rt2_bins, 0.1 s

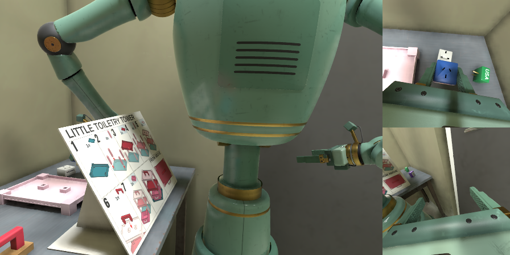R 146 -257 141, 71 65 -28, 68 -73 3, 110. L 205 579 85, 25 67 -70, 94 -35 0, 48. Base. Camera -631 124 346, 99 3 -16, 4 -100 4

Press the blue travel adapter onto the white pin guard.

0 128 128 128 128 128 128 0 128 128 128 128 128 128 167 128 128 128
